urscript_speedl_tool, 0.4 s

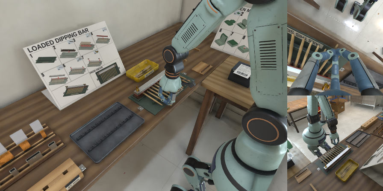R 122 596 610, -1 100 0, -65 0 -76, 0, tips 0 -5 147, 6 4 147, -6 4 147. Base. Camera 634, 1 68 73, 100 -2 0

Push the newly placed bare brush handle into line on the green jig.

speedl(in_tool([-0.001, -0.001, -0.027, 0.00, 0.00, 0.00]), a=5)
rq_move(252)
set_thumb([0.000, 0.000, 0.000])
set_index([0.000, 0.000, 0.000])
set_middle([0.000, 0.000, 0.000])
set_base([0.000, 0.000, 0.000])
